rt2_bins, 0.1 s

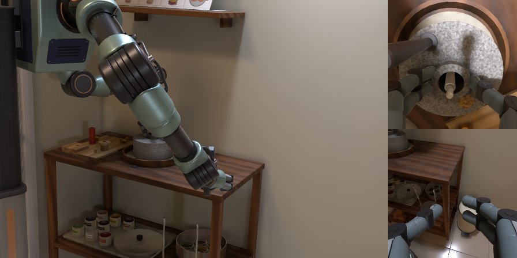R 355 -411 988, 72 51 -47, 61 -79 7, 27, tips 0 -22 145, 12 21 147, -12 21 146. L 565 173 967, 0 0 -100, -97 25 0, 43, tips 0 30 145, 12 -29 147, -12 -31 147. Base. Camera -546 -1337 1490, 64 73 -26, 76 -65 5

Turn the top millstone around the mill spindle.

0 128 128 128 128 128 128 201 128 128 128 128 128 128 128 128 128 127 128 130 128 128 128 197 128 128 128 128 128 128 128 128 128 128 128 128
